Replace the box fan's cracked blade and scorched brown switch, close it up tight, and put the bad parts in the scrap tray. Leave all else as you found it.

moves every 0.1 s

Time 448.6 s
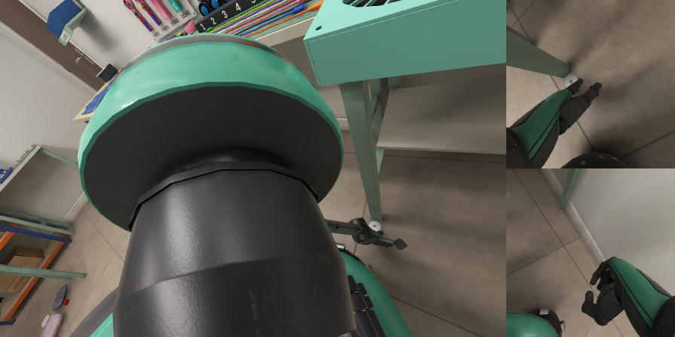C545 R546631189467594493593532484005t518532606i518561608m507544574r490540566l479539560e471587145 L498730294474583451461445426044t569412586i534354593m504352609r477352594l451376582e468599290 E580549

Lm500496496
L500500500m501494493
hold
Lm500498497
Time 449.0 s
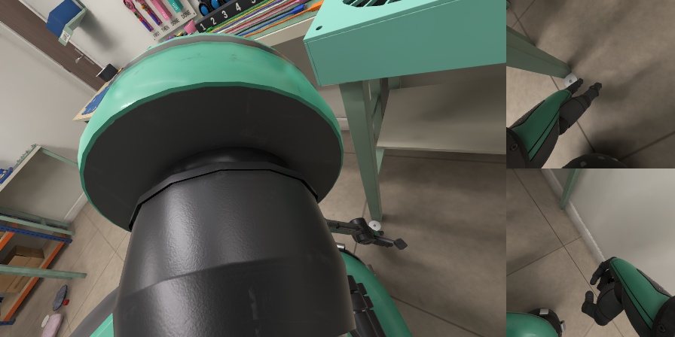C545 R546631189467594493593532484005t518532606i518561608m507544574r490540566l479539560e471587145 L498730294474583451461445426046t569412586i534354593m504349606r477352594l451376582e468599290 E580549

Lm500499499
Lm500499499
Lm500500499
Lm500502501
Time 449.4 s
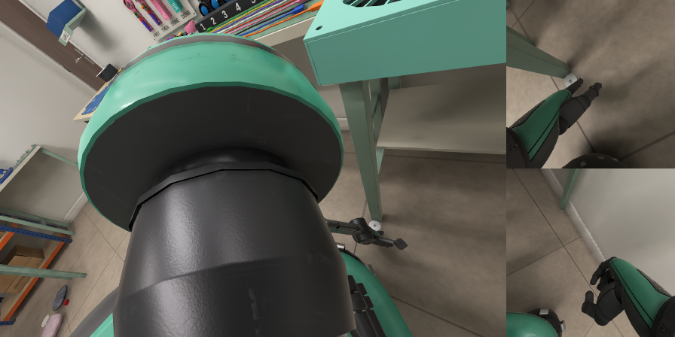C545 R546631189467594493593532484005t518532606i518561608m507544574r490540566l479539560e471587145 L498730294474583451461445426046t569412586i534354593m504349606r477352594l451376582e468599290 E580549

L500500501m500504504
L501500502m500508506
L502500503
L501500502m500506504
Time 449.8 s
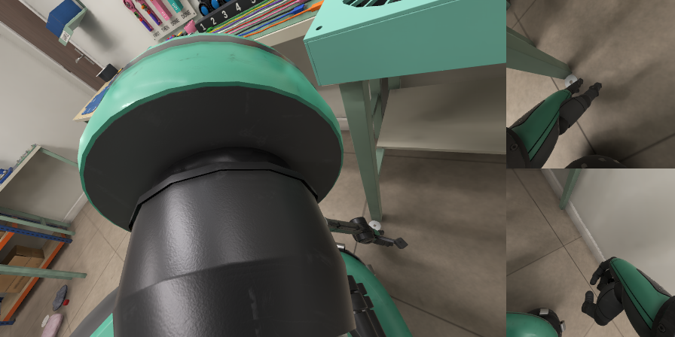C545 R546631189467594493593532484005t518532606i518561608m507544574r490540566l479539560e471587145 L499730295474583451461445426042t569412586i534354593m504356611r477352594l451376582e469599291 E580549

L501500502m500509506
L501500502m500512508
Lm499514509
hold
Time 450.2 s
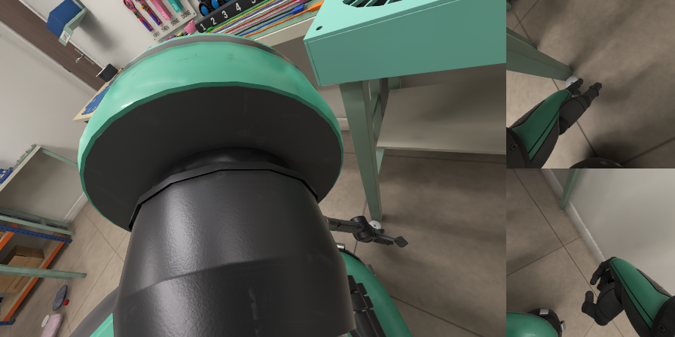C545 R546631189467594493593532484005t518532606i518561608m507544574r490540566l479539560e471587145 L499730296475584452461445426038t569412586i534354593m504364616r477352594l451376582e469599291 E580549

L499500499m499506504
Lm500498499
Lm500491495
Lm501487490
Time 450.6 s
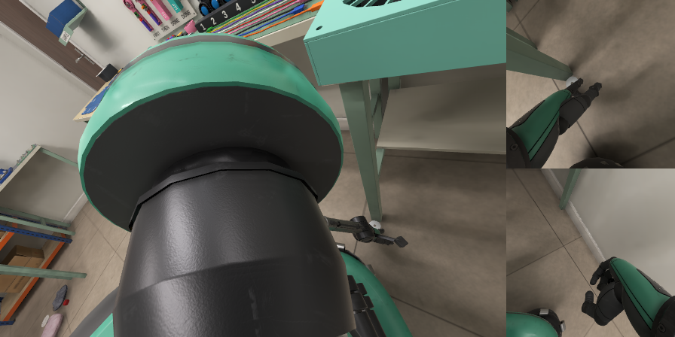C545 R546631189467594493593532484005t518532606i518561608m507544574r490540566l479539560e471587145 L499730296475584452461446426037t569412586i534354593m504367618r477352594l451376582e469599291 E580549

Lm501485488
Lm501485488
Lm500499500
Lm499508506
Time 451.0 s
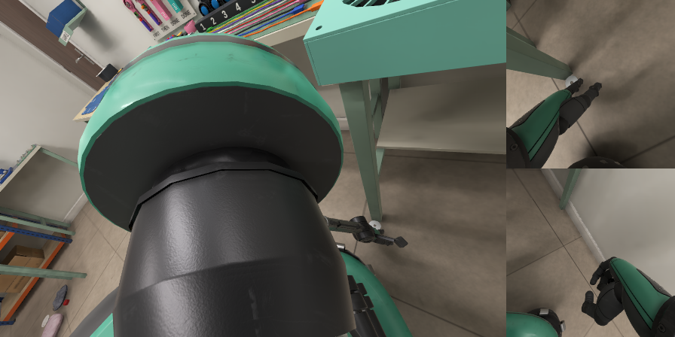C545 R546631189467594493593532484005t518532606i518561608m507544574r490540566l479539560e471587145 L499730295474583451461445426044t569412586i534354593m505353609r477352594l451376582e469599291 E580549

hold
L500499500m499506504
L499498499m500504503
L500497500m500503503
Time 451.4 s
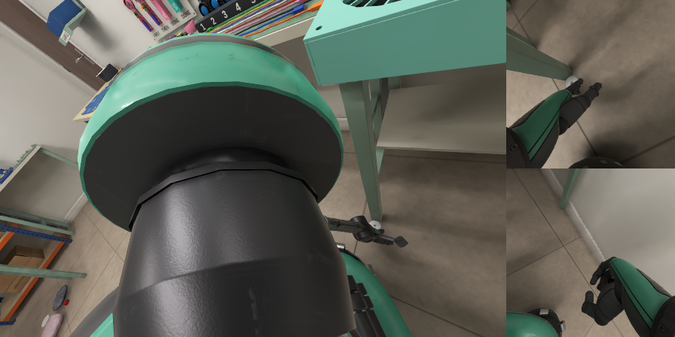C545 R546631189467594493593532484005t518532606i518561608m507544574r490540566l479539560e471587145 L499730295474583451461445426040t569412586i534354593m504361614r477352594l451376582e469599291 E580549

L500497500
L500496500m500501501
L500496501
L500496501
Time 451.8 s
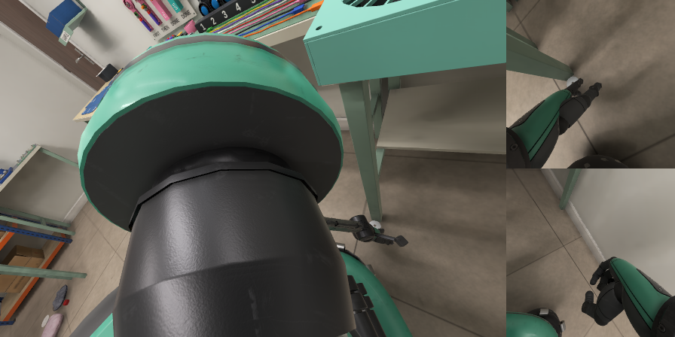C545 R546631189467594493593532484005t518532606i518561608m507544574r490540566l479539560e471587145 L499728296474583451461445426039t569412586i534354593m504363616r477352594l451376582e466598291 E580549

L500497500
L500497500
hold
L500499500
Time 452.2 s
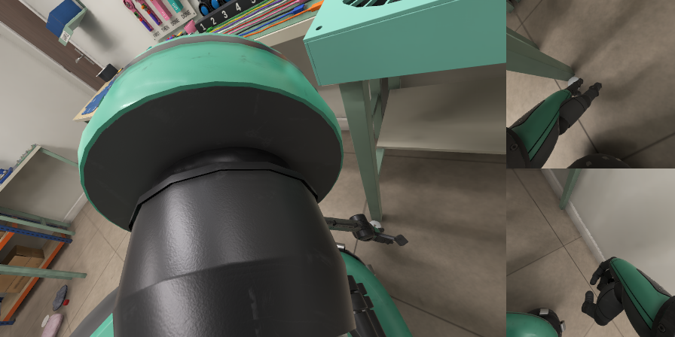C545 R546631189467594493593532484005t518532606i518561608m507544574r490540566l479539560e471587145 L499727296474583451461445426039t569412586i534354593m504363616r477352594l451376582e464598292 E580549

hold
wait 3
Lm500486488
hold
Lm500489490
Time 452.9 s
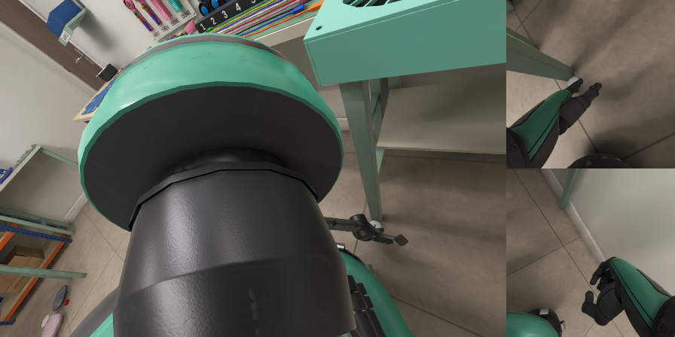C545 R546631189467594493593532484005t518532606i518561608m507544574r490540566l479539560e471587145 L499727296474583451461445426044t569412586i534354593m504352607r477352594l451376582e464598292 E580549

hold
hold
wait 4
L498501497
L497502495
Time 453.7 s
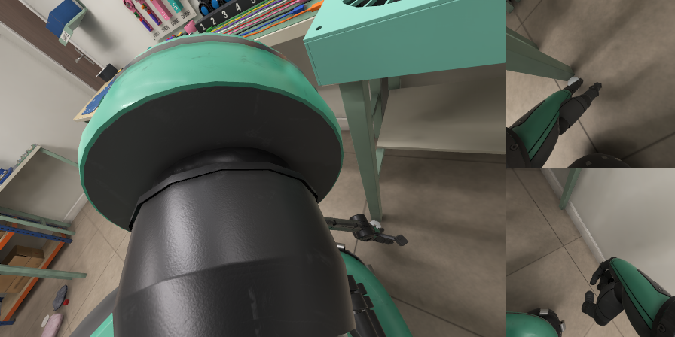C545 R546631189467594493593532484005t518532606i518561608m507544574r490540566l479539560e471587145 L499728295474583451461445426046t569412586i534354593m504349604r477352594l451376582e464598291 E580549

L497504495
L498504497
L500503498
hold
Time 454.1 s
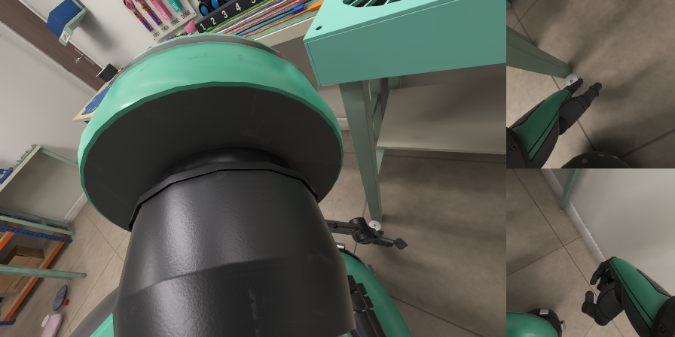C545 R546631189467594493593532484005t518532606i518561608m507544574r490540566l479539560e471587145 L498729294474583451461445426046t569412586i534354593m504349604r477352594l451376582e466598290 E580549

L500500500
hold
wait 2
L500502499
L499503498
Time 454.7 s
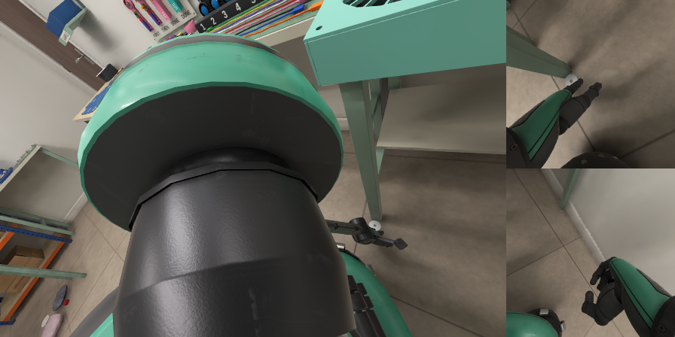C545 R546631189467594493593532484005t518532606i518561608m507544574r490540566l479539560e471587145 L498730294474583451461445426046t569412586i534354593m504349604r477352594l451376582e467599290 E580549

L500503498
L501502500
L501501501
L501501502
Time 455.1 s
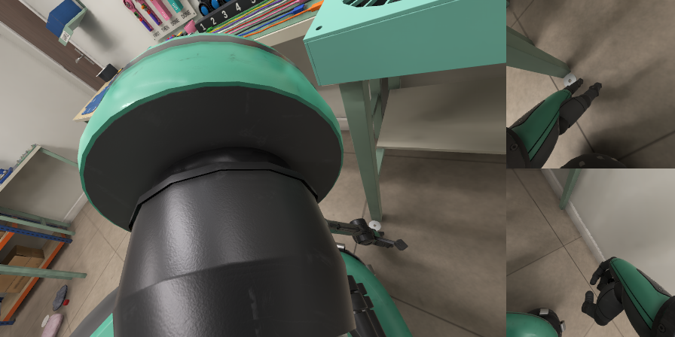C545 R546631189467594493593532484005t518532606i518561608m507544574r490540566l479539560e471587145 L498731293474583451461445426046t569412586i534354593m504349604r477352594l451376582e469599290 E580549

L501500503
L502500503m501499499
L501500503m501497498
L502500502
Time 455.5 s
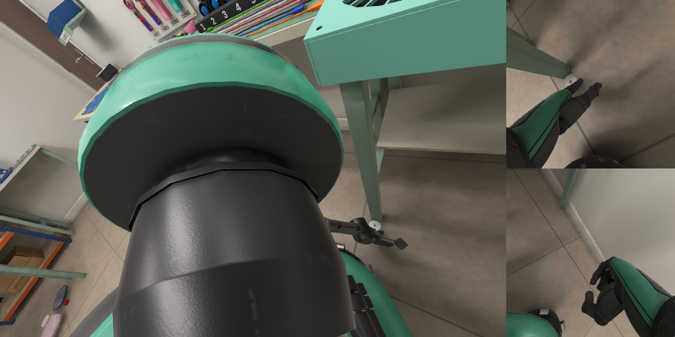C545 R546631189467594493593532484005t518532606i518561608m507544574r490540566l479539560e471587145 L498731294474583451461445426045t569412586i534354593m504350606r477352594l451376582e470599290 E580549

Lm501494494
Lm500493491
Lm500495493
Lm499495493
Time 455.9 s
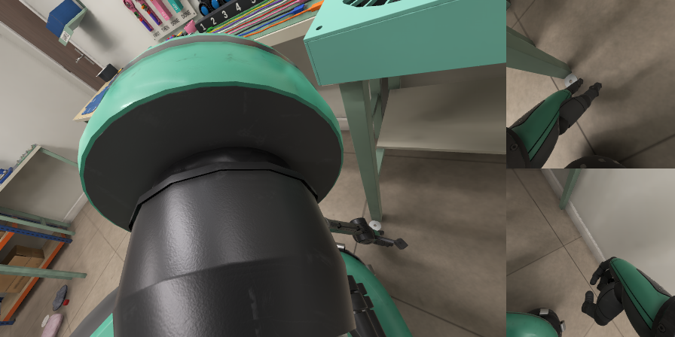C545 R546631189467594493593532484005t518532606i518561608m507544574r490540566l479539560e471587145 L498731294474584451461445426045t569412586i534354593m505350606r477352594l451376582e470599290 E580549

Lm499494493
Lm499494493
hold
hold
L501499502
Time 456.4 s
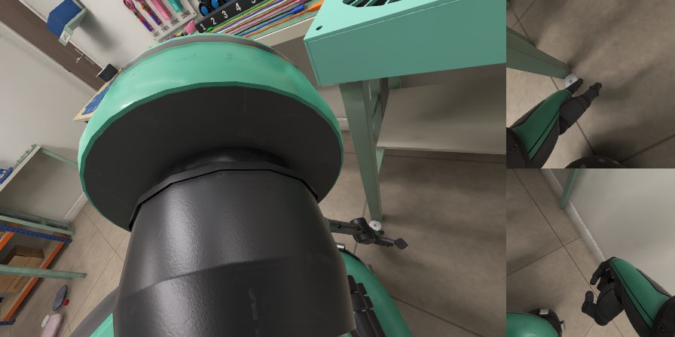C545 R546631189467594493593532484005t518532606i518561608m507544574r490540566l479539560e471587145 L499731294474584451461445426045t569412586i534354593m504350606r477352594l451376582e470599290 E580549

L501498502
L501497502
L501497502
L501496502m500495493
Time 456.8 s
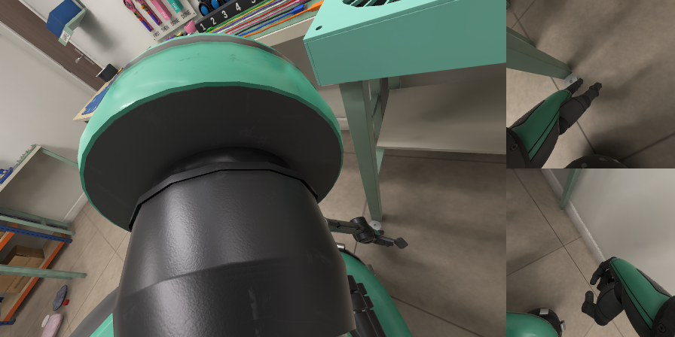C545 R546631189467594493593532484005t518532606i518561608m507544574r490540566l479539560e471587145 L498730294474583451461444426045t569412586i534354593m504350606r477352594l451376582e468599291 E580549

L501496502
L501496502
L501496502m501494493
L501496503
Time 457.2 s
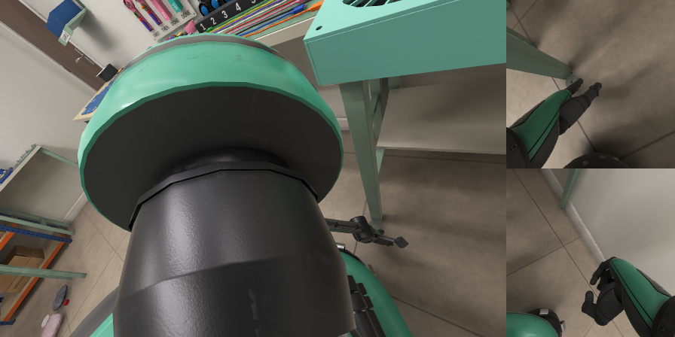C545 R546631189467594493593532484005t518532606i518561608m507544574r490540566l479539560e471587145 L499729294474583451462444426045t569412586i534354593m504350606r477352594l451376582e466598291 E580549

L501496503
hold
Lm500495493
L501499502
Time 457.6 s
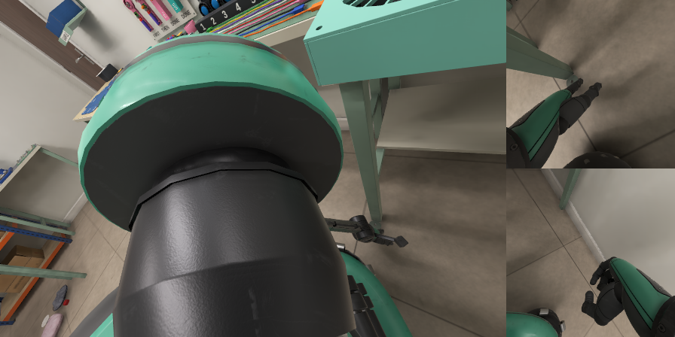C545 R546631189467594493593532484005t518532606i518561608m507544574r490540566l479539560e471587145 L499728295474583451462444426045t569412586i534354593m505350606r477352594l451376582e465598291 E580549

hold
Lm499494491
Lm499492490
Lm499490488
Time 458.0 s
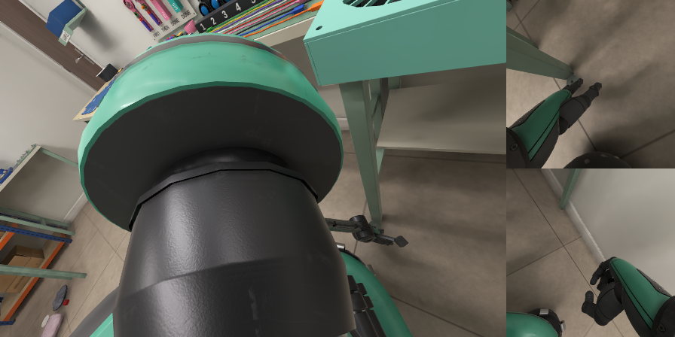C545 R546631189467594493593532484005t518532606i518561608m507544574r490540566l479539560e471587145 L499728295474583451462444426045t569412586i534354593m504350604r477352594l451376582e464598291 E580549

L501498502m499494493
L501497503m499495496
L502496503m499498498
L502496503m499498498
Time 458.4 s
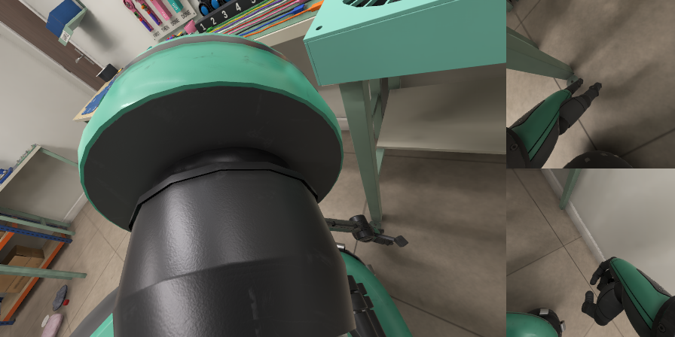C545 R546631189467594493593532484005t518532606i518561608m507544574r490540566l479539560e471587145 L499727295474583451461444426045t569412586i534354593m504350605r477352594l451376582e463598291 E580549

L501495504m500495494
L501495503m500494493
L501495503m500493492
L502496503m500492491
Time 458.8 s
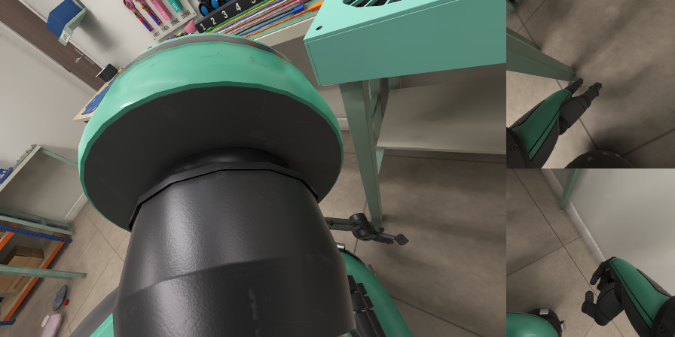C545 R546631189467594493593532484005t518532606i518561608m507544574r490540566l479539560e471587145 L499725295474583451461444426045t569412586i534354593m504350605r477352594l451376582e461597292 E580549

L502496504
L502496505m500492490
L502497505m501492489
L502498505
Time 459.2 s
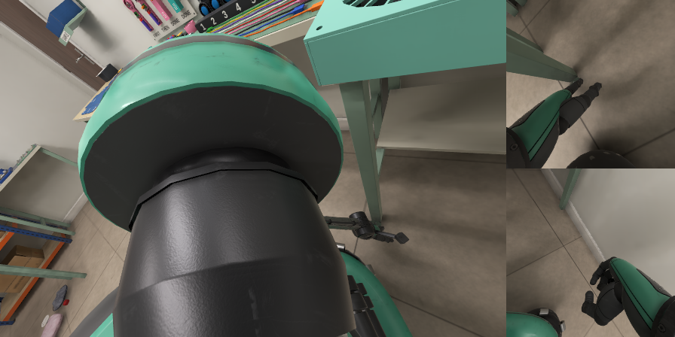C545 R546631189467594493593532484005t518532606i518561608m507544574r490540566l479539560e471587145 L500723296474583451461445426046t569412586i534354593m504348603r477352594l451376582e459597292 E580549

L502498504m500492489
L502499504
Lm500494493
hold
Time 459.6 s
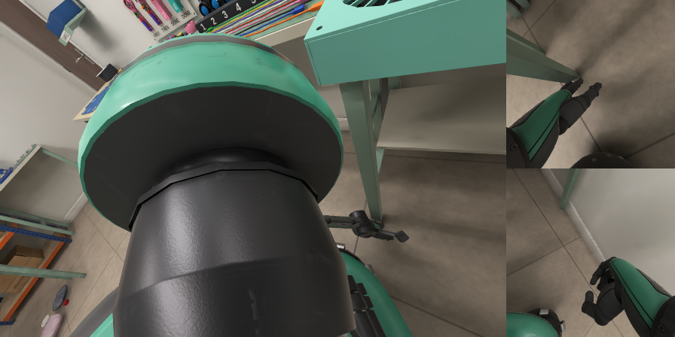C545 R546631189467594493593532484005t518532606i518561608m507544574r490540566l479539560e471587145 L500723298475584452461446425051t569412586i534354593m505339592r477352594l451376582e459597292 E580549

Lm500500501
Lm500500499
Lm500499498
Lm500498497
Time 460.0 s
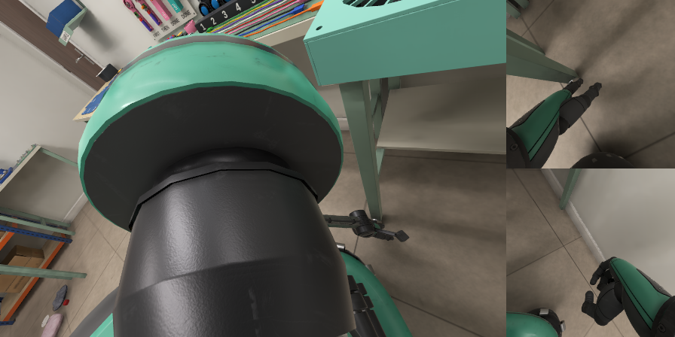C545 R546631189467594493593532484005t518532606i518561608m507544574r490540566l479539560e471587145 L500723298475584452461445426051t569412586i534354593m504339592r477352594l451376582e459597293 E580549

Lm500497496
L500500500
L501499501
L501499502m500499498
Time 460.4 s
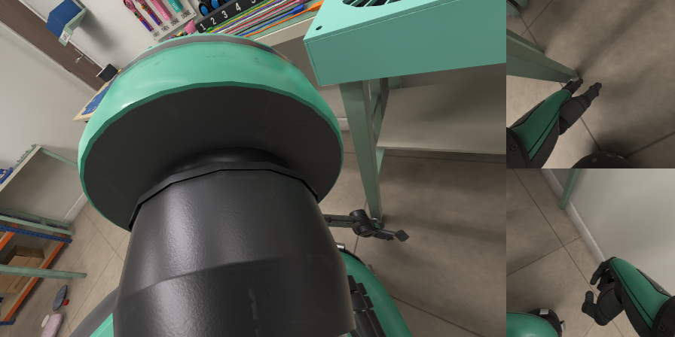C545 R546631189467594493593532484005t518532606i518561608m507544574r490540566l479539560e471587145 L500723298474583451461445426051t569412586i534354593m505338589r477352594l451376582e459597293 E580549

L501499502
L501500502
L501500502
L501500502
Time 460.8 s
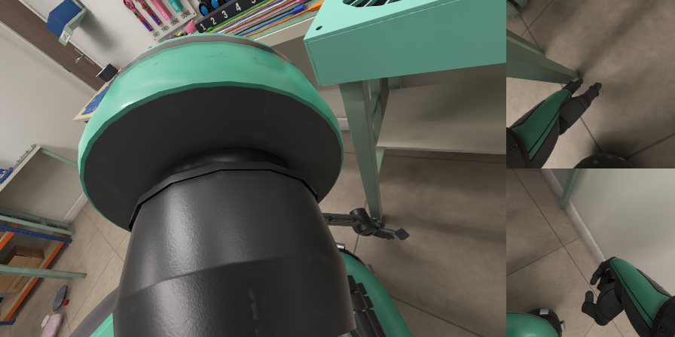C545 R546631189467594493593532484005t518532606i518561608m507544574r490540566l479539560e471587145 L501723299474583451461445426051t569412586i534354593m505338590r477352594l451376582e459597293 E580549

L501500502
hold
hold
Lm500498497
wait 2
L501499501
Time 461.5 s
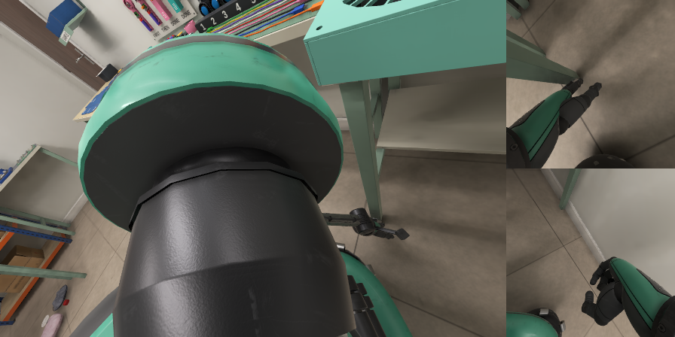C545 R546631189467594493593532484005t518532606i518561608m507544574r490540566l479539560e471587145 L501723299475584452461445426051t569412586i534354593m505339592r477352594l451376582e459597293 E580549

hold
L500498501m500498496
L500497501
L500496500m500498496
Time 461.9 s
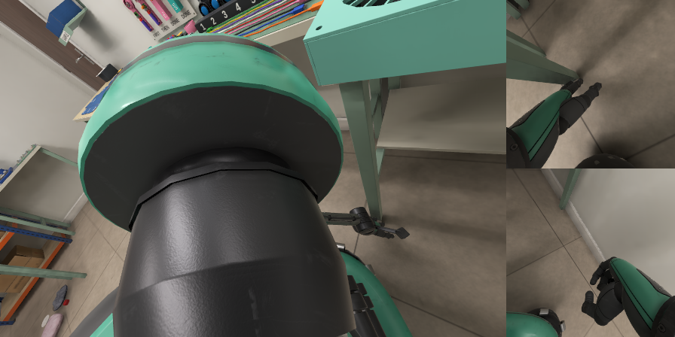C545 R546631189467594493593532484005t518532606i518561608m507544574r490540566l479539560e471587145 L501722299474583451461445426051t569412586i534354593m505338590r477352594l451376582e459596294 E580549

L499496499m500498496
L498496497m500497496
L497498495
L496500492m500498497
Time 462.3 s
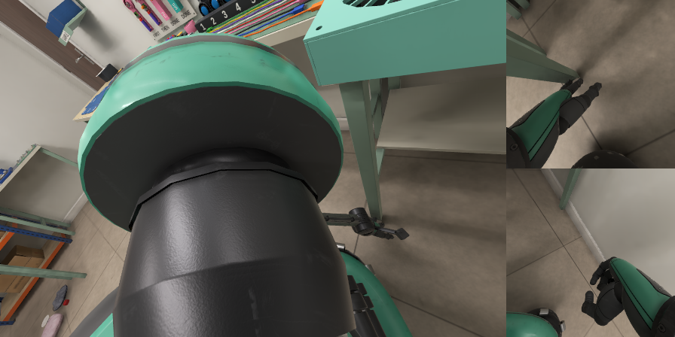C545 R546631189467594493593532484005t518532606i518561608m507544574r490540566l479539560e471587145 L500720298474583451461445426053t569412586i534354593m505335585r477352594l451376582e457596293 E580549

L496502492m500499497
L498502495
L499500498
hold
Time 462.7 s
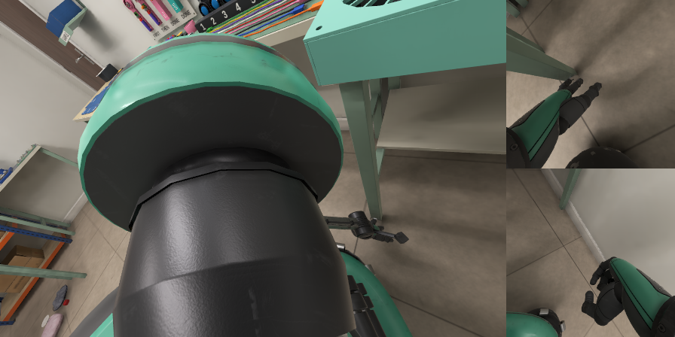C545 R546631189467594493593532484005t518532606i518561608m507544574r490540566l479539560e471587145 L499721296474583451461445426053t569412586i534354593m505335583r477352594l451376582e456596292 E580549

L500500500
hold
hold
hold
Lm500509514
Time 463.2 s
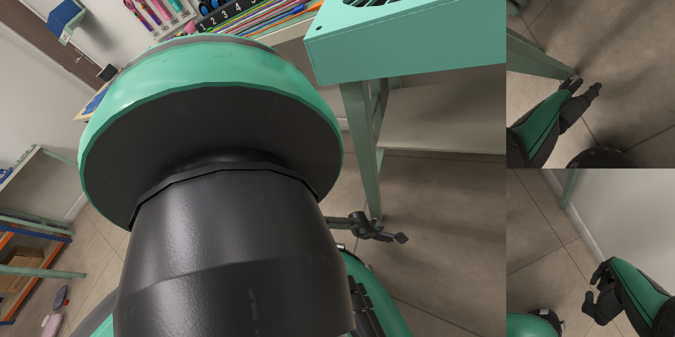C545 R546631189467594493593532484005t518532606i518561608m507544574r490540566l479539560e471587145 L499721296474583451461445426053t569412586i534354593m505335583r477352594l451376582e456596292 E580549

Lm500509515
Lm500509513
Lm500509511
Lm500508510
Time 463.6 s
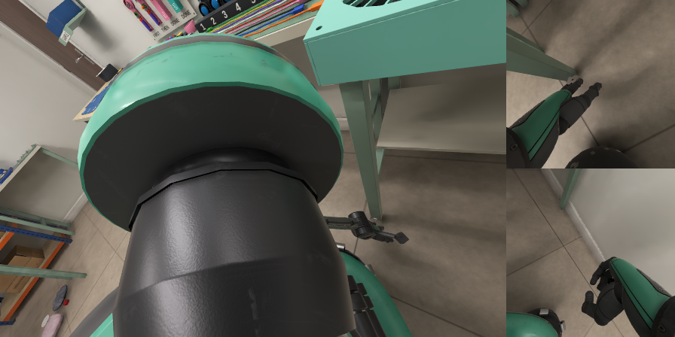C545 R546631189467594493593532484005t518532606i518561608m507544574r490540566l479539560e471587145 L499721296474583451461445426047t569412586i534354593m505346600r477352594l451376582e456596292 E580549

hold
hold
hold
hold
L499503500
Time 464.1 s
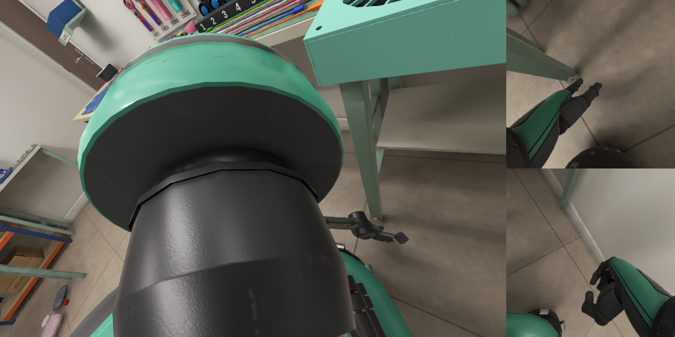C545 R546631189467594493593532484005t518532606i518561608m507544574r490540566l479539560e471587145 L499721296474583451461445426045t569412586i534354593m505351607r477352594l451376582e456596292 E580549

L499507499
L499509499
L498508499
L499505500
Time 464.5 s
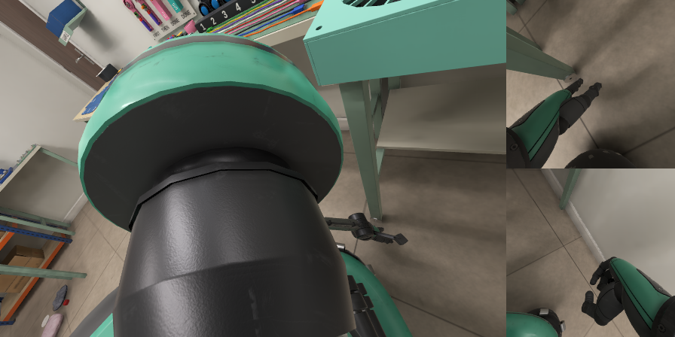C545 R546631189467594493593532484005t518532606i518561608m507544574r490540566l479539560e471587145 L499724295474583451461445426045t569412586i534354593m505351607r477352594l451376582e460597291 E580549

hold
hold
hold
hold
L503505504
